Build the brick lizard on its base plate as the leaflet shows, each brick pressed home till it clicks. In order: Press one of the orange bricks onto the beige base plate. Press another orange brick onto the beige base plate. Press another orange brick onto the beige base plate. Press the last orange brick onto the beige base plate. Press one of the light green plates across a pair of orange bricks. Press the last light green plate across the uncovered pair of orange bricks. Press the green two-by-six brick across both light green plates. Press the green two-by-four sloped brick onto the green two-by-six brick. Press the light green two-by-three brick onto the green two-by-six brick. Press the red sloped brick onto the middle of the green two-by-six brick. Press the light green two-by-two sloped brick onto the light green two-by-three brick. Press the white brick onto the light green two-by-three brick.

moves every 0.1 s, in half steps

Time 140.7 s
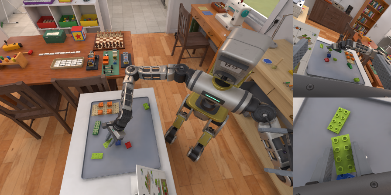C551 R444701327452577458435500576031e480650418 L593611288401507515512468594110e666677280

R466486582500462500500
R465490585500462500500
R465492585500462500500
R465494585500462500500
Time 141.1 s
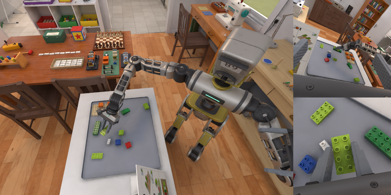C551 R438699342463577447418500557031e484646438 L593611288401507515512468594110e666677280

R465496585502462499500
R465498585502460499500
R465500585500460500500
R466500586500460500500
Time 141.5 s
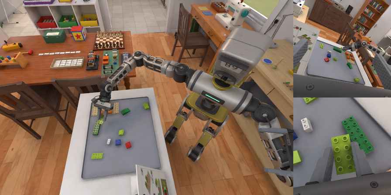C551 R430699361480577439405501532031e489644447 L593611288401507515512468594110e666677280

R468500585500460500500
R468502585498460501500
R468506585498460501500
R468510583501462502500
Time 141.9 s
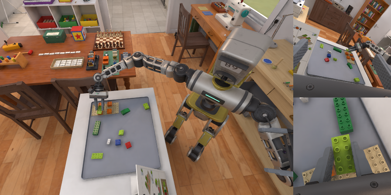C551 R422699382500576435400501500031e488644446 L593611288401507515512468594110e666677280

R472520566501470502500
R481530546500480500500
R491532524500490500500
R496530509
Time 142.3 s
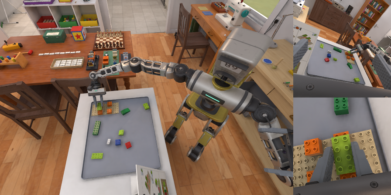C551 R419705391508576436401500488031e484649437 L593611288401507515512468594110e666677280

R499518503
hold
hold
hold
R499502498
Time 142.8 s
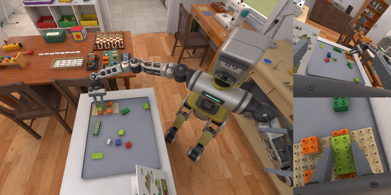C551 R419707391508576436401500488031e484650437 L593611288401507515512468594110e666677280

R499504498
R502504499500498500500
hold
R500500500
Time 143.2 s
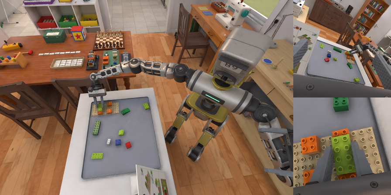C551 R419707391509576436401500487031e484650436 L593611288401507515512468594110e666677280

hold
hold
R500504500
R500510500e501498497
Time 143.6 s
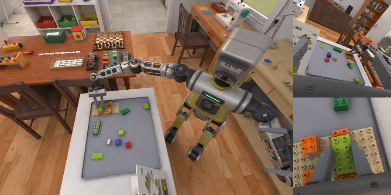C551 R419708391509576436401500487031e484650436 L593611288401507515512468594110e666677280

R500518500501500502500e498498497
R500526500504500502500
R500526500
hold
hold
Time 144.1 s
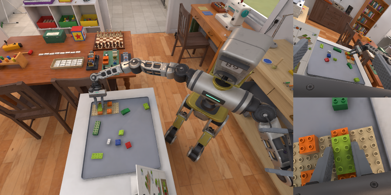C551 R419709391507576436401499487031e484650436 L593611288401507515512468594110e666677280

R500510500503500498505
R500502500502500499510
R500500500
R500492500
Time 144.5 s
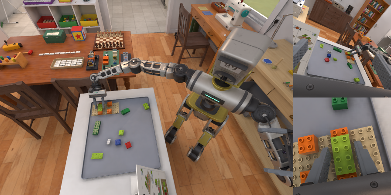C551 R419709391508577436401499487041e484650436 L593611288401507515512468594110e666677280

R501476497
R500460493500504500500
R502464473500518500500
R504478449499530498507
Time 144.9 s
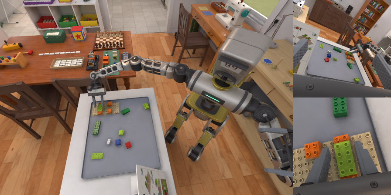C551 R419703388504577436400499493041e486647440 L593611288401507515512468594110e666677280

R505488436497534499500
R504492437498536501500
R506494440498536501500
R506496440497536499500
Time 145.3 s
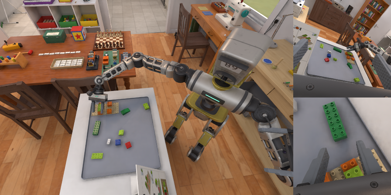C551 R420701375487576436402499519048e488644446 L593611288401507515512468594110e666677280

R505498439497538499500
R505498439498538501500
R505498439498536501500
R506500440497536499500
